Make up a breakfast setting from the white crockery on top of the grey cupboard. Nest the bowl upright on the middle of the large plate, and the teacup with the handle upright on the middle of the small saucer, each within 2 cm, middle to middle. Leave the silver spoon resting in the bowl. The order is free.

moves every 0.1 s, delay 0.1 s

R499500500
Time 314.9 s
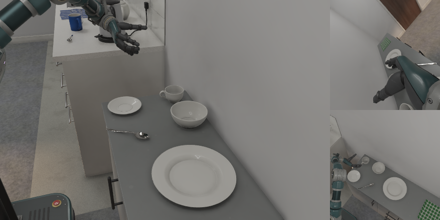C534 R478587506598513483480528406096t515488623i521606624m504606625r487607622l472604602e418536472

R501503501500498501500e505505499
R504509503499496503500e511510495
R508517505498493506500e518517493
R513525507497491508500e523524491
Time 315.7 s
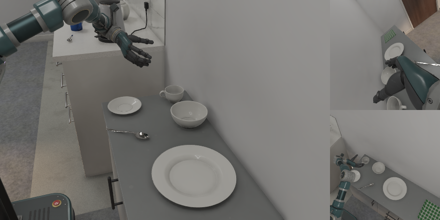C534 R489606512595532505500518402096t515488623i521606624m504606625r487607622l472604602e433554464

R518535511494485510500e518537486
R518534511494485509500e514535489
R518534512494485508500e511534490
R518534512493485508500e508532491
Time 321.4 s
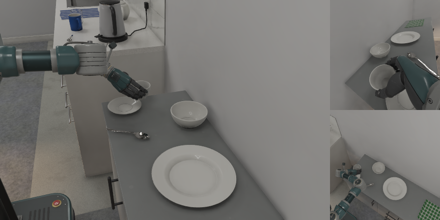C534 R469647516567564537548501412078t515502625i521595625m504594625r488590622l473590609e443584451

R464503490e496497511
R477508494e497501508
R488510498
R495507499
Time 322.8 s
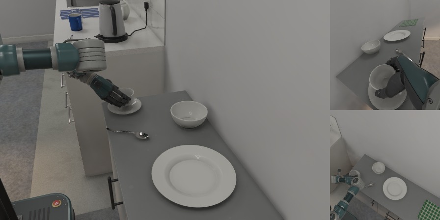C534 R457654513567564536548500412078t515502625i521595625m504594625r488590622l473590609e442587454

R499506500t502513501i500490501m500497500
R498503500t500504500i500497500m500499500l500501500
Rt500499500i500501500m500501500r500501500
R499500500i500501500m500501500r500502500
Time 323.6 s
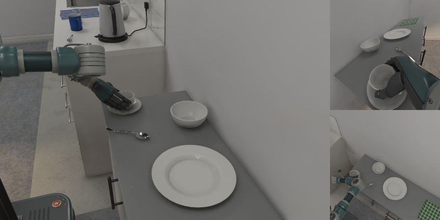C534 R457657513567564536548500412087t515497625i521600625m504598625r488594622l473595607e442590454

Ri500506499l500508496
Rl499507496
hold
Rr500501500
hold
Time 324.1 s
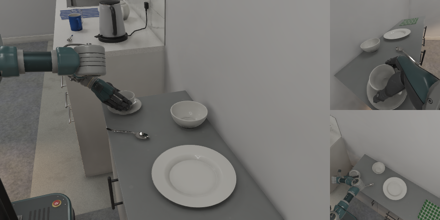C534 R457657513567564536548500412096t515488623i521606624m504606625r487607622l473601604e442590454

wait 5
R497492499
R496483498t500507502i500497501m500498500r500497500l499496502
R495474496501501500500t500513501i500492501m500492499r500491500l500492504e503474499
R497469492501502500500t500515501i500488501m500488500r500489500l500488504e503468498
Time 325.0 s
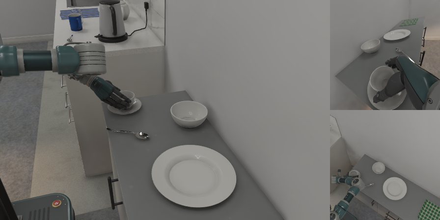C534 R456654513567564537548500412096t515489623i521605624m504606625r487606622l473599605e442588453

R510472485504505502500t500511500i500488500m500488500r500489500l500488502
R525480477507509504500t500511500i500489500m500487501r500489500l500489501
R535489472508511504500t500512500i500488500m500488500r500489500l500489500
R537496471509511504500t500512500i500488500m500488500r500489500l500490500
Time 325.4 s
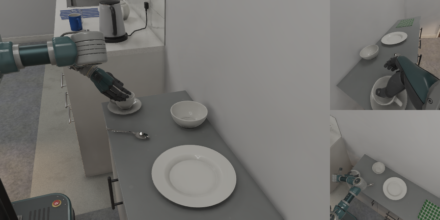C534 R463642505568564535539509408065t515508625i521588625m504588626r488589622l473582609e446577442

R538498472509511504500t500510500i500488500m500488500r500488500l500495500e506488464
R538498472509511505500t500509500i500489500m500488500r500488500l500497500e503484469
R538498472509511505500t500503499i500498499m500499499r500492500l500501500e502492468
R538498472509511504500t500499500i500498500m500498500r500499500l500499500
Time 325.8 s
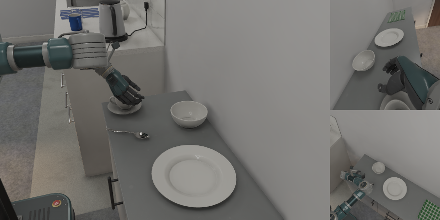C534 R478641493569564533524522405039t515520625i521574626m504574626r488576622l473574609e448573430

R538497472509511504500t500499500r500497500l500499500
R538498473509511504500t500507499i500495500m500496500e499507469
R538498473509511504500t500502500i500498500m500498500e498509472
R538499472509511504500t500503500i500498500m500498500
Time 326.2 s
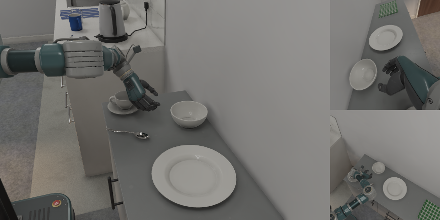C534 R497640479570565530504538408032t515524624i521570625m504572625r488571622l473573609e447575413

R538497472509511503500t501509498i500495499m500496499
R536497474509511503500t500499500i501500500m500499500
R531500477508510503500i500502500
R525502482506507502500t499495501
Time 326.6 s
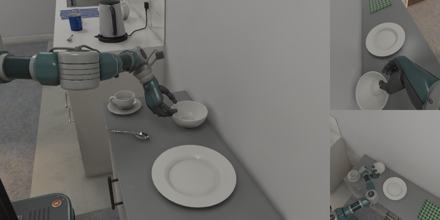C534 R514640467572564527487550414027t515527624i521568625m504569625r488571622l473573609e446577407

R515506489504504501500
R505508495502502500500
R500506499
hold
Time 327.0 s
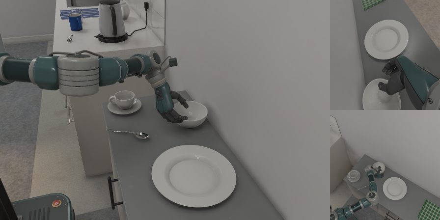C534 R520642462572564526481554418032t515523624i521571625m504570625r488571622l473573609e446579406

hold
hold
hold
R499508502
R500517504
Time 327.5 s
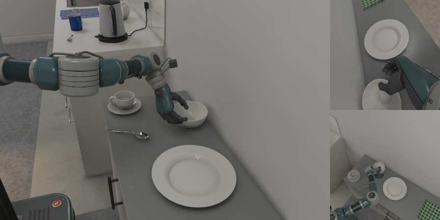C534 R520643462572564526482554418032t515523624i521571625m504570625r488571622l473573609e446580407

R501524506
R501526507
R500523506
R499516504
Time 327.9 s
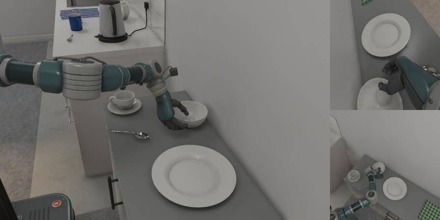C534 R521654465572564526481554418032t515523624i521571625m504570625r488571622l473573609e447586411

R499507502
hold
hold
Rt500503500i500498500m500497500r500497500l500497500
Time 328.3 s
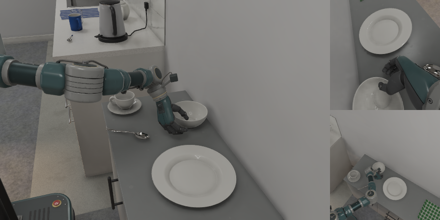C534 R521657465572564526482554418032t515523624i521571625m504570625r488570622l473573609e447587412

Rt500505500i500496500m500495500r500494500l500495500
Ri500496500m500495500l500495500
Rt500504500i500496500m500495500r500494500l500495500
Rt500504500i500496500m500495500r500494500l500495500
Rt500504500i500496500m500495500r500494500l500495500
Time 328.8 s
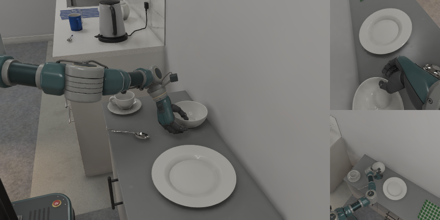C534 R521657465572564526482554418021t515529624i521566625m504563625r488563622l472567609e447587412

Rt500504500i500496500m500495500r500494500l500495500
Rt500504500i500496500m500494500r500494500l500495500
Rt500499500i500496500m500494500r500494500l500495500
Ri500495500m500497500r500495500l500495500
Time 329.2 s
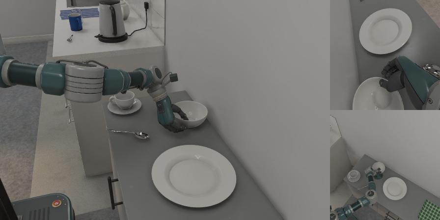C534 R521657465572564526482554418012t515532625i521560625m504557626r488555622l472560609e447587412

Ri500495500m500500499l500495500
Ri500495500l500495500
Ri500495500
Rt500502500r500499499
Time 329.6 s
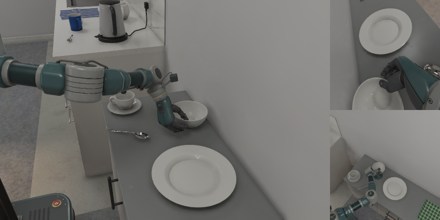C534 R521657465572564526482554418011t515530624i521554625m504557625r487552622l472554609e447587412

Rt501515496i500494497m501496498r500497499
Rt502523492i499491495m501493497r501496498l500499500
Rt503523492i499492496
Rt503524490i499493496m500490496r501495498
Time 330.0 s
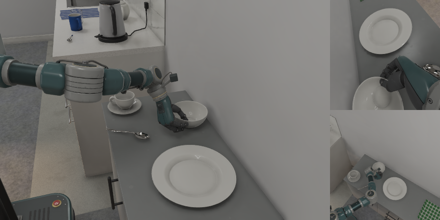C534 R521657465572564526482554418002t515535624i520548623m504557625r487551622l472552609e447587412

Rt503528488i500490496m500489496r501495497
Rt504531485i500488494m501488495r501494497
Rt504534482i499486492m501487494r501494497
R498499501t505538479i498484491m501486493
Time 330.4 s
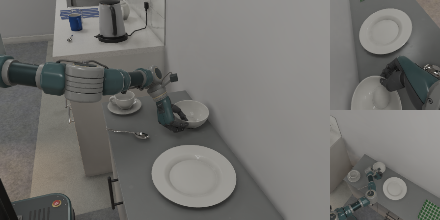C534 R521657465572564526482554418001t516536624i521548623m504556625r488550621l472552609e447587412

hold
R499494501t505537479
R499486501
R498476496501501500500
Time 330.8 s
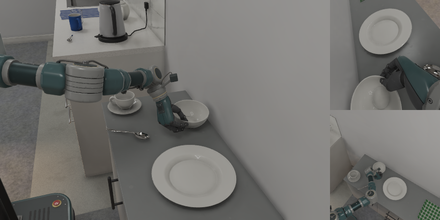C534 R521656465572565526481554418000t516537623i521548623m504556625r488550621l472552609e447586412

R496469487501503500500
R495473474501505499500
R494486460501507499500
R493495451501509500500
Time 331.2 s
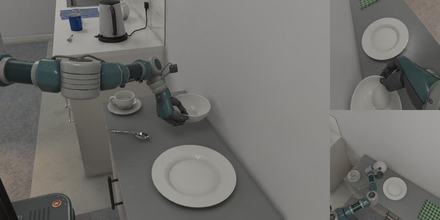C534 R520646459573564523478554419000t516537623i521548623m504556625r488550621l472552609e446581405

R492497449501510500500
R492497450500509500500
R492497451500509499500
R492497450501510499500
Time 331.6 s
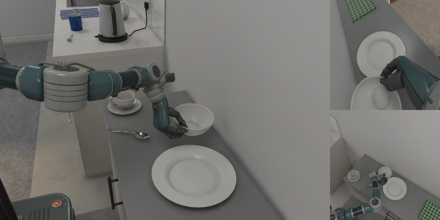C534 R518645437575565513467554422000t516537623i521548623m504556625r488550621l472552609e441580390

R492498450501510500500
R492498450500510500500
R492497450500509499500
R493498454501508499500
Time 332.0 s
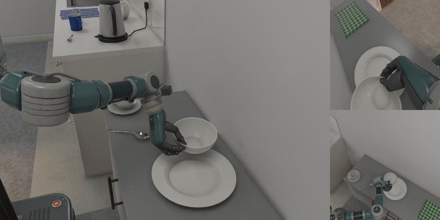C534 R514645411576565500455554429000t516537623i521548623m504556625r488550621l472552609e432580374

R494499460501508500500
R495503471500506500500
R496507485500503499500e497498495
R498507495t504536480i498483490m501486493r501494497
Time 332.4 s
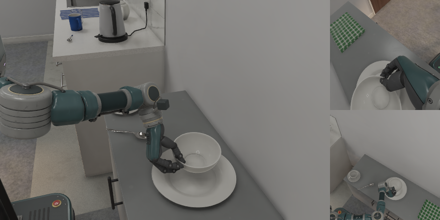C534 R512646395576565493448554433000t516537623i521548623m504556625r488550621l472552609e428580369

R499502499
hold
hold
R498498501
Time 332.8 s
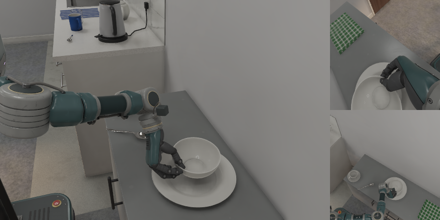C534 R512648395576564493448554434000t515537623i520548623m505556625r487550621l472552609e428580369

hold
hold
R499498502
hold
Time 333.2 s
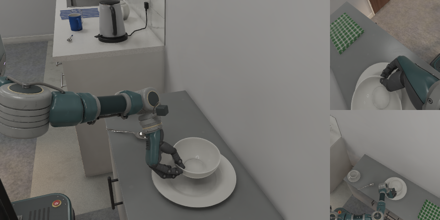C534 R512648395576564493448554434000t515537623i520548623m505556625r487550621l472552609e428580369

hold
R498498501
hold
R498499501
R498503501499500499500
R497508502497500498500
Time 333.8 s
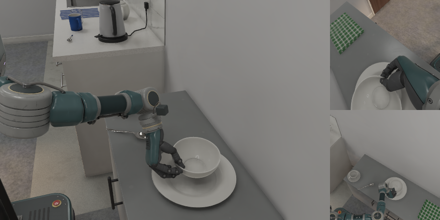C534 R512648395576564493448554433000t515537623i520548623m505556625r487550621l472552609e428580369

R497512502496500498500
R497513503496500498500
R497510502
R498507501499500500500t502528488i499487493m500489495r501495498
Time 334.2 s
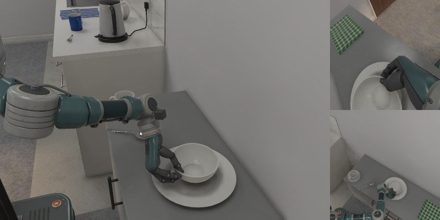C534 R512654396577562489449550430000t515537623i520548623m505556625r487550621l472552609e430583371

Rt501510497i500496498m500496499r500498499
Rt500499500i500501500m500501500r500501500l500501500
Ri499502500l500502500
Rt500499499i500502500m500502500r500502500l500503500
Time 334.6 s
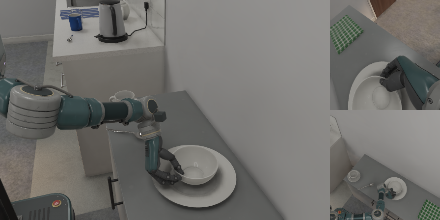C534 R512655396577563488449550430004t515534624i521549623m505557625r487551622l472552609e430583372

Rt500499499i500502500m500502500r500502500l500503500
Rt500496500i500508501m500505500r500509501l500506500
Rt500491501i500514502m500512500r499520501l499514500
Rt500493501i500514502m500510500r501514499l500514500
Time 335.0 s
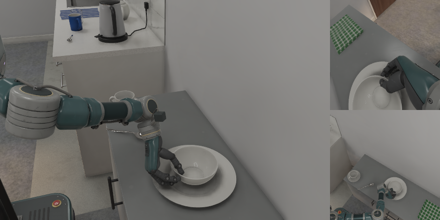C534 R511655396577563489449550430012t515531623i521555624m505562625r487558623l472558609e430583372

Ri500509501m500505500r501507499l501509500
Ri500504500l501504500
Ri500502500m499499500
hold
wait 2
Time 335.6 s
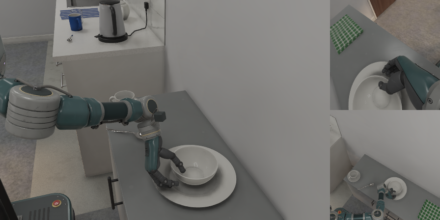C534 R511655396577563489449550430028t515525624i521568625m504569625r488569622l472571609e430583372

hold
R498493499
R497487498
R496480497
R495476497
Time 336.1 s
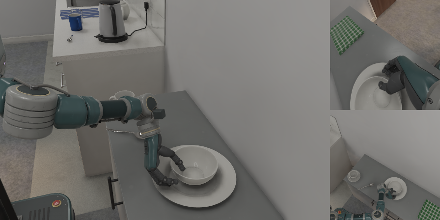C534 R511651395577563489449550430028t515525624i521568625m504569625r488569622l472571609e429581370

R495476497
R496481497
R497489498
hold
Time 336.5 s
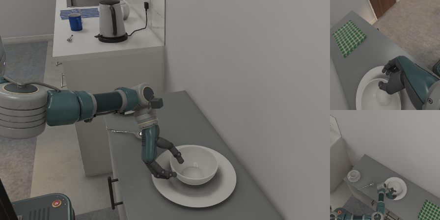C534 R509643393577563489449550430028t515525624i521568625m504569625r488569622l472571609e426579367

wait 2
Rt500499501i500502501m500499500
Rt499491502i499511502m501492496r500494497l500499500
Rt499478502i497524502m501479478r501479484l503487495
Rt500469499i495531498m502477462r502473467l506472480
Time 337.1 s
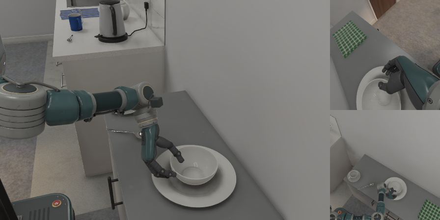C534 R509643393577563489449550430031t515523625i521572627m504566624r488568621l472570609e426579367

Rt501473497i496525496m503488461r502479455l506472463
Rm501497474r501493463l502483461
Rt500493498m500498491r500499483l501496476
Rm500499495
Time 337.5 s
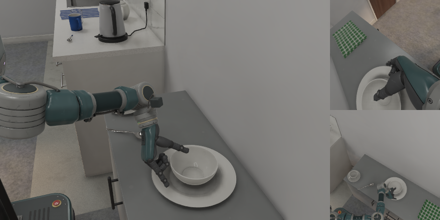C534 R509643393577563489449550430069t515490624i516604624m506544579r490539573l478538572e426579367

Rr500500498l501500497
Rr500501497l501500498
R497500504499500501500t500505501i499495501l500501496
R494501510498499503500t500510501i499489501
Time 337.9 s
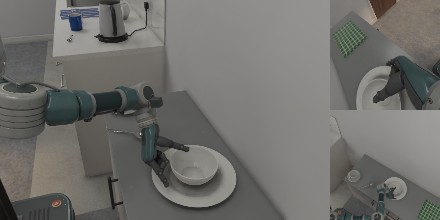C534 R509643393577563488449550430070t515488623i516604624m506543574r490540567l479538562e427579367

R490503518497497505500t500512501i500488500
R485505525496495508500t500511499
R481507532495493510500t500511493i500492490
R479508537494492512500t500512485i500489482
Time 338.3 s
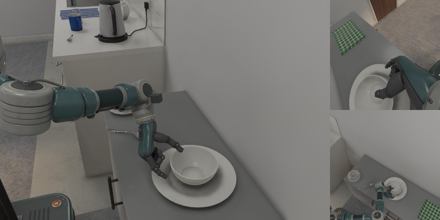C534 R505645400572568489448543426051t515501624i515590625m506543574r490540566l478539559e429579370

R478509539494491512500t501510484i501490484
R477510540494491513500t501509489i501491492
R477509540495491513500t501512495i501489498
R478509540495490512500i501495500
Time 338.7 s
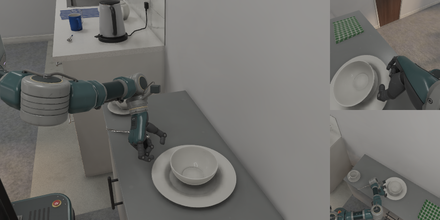C534 R496649417560579491452527416029t516516608i516576608m506543574r490540566l478539559e436580380

R477509540496490512500t500503500i500495500e515497530
R477510540496490513500i500498500e514497532
R478509540496489513500t500499500e512503533
R478510539497489513500t500503500e510503531
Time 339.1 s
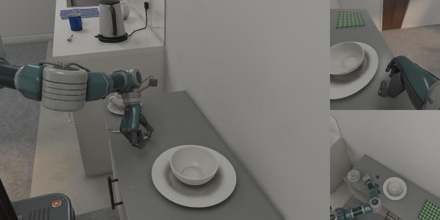C534 R485655437543590494464511408018t517523607i517568608m506543574r490540566l478539559e444581397

R478509539498489512500t500504498i501495498m500500499r500500499e510497534
R478509539498489512500t500501500i500499500m500500501r501500500e508498536
R480509536499490511500t501503499i501496499m500500499r500500499e506502533
R482508531499492509500t501500501i500502501m500500501r500500501e503508525
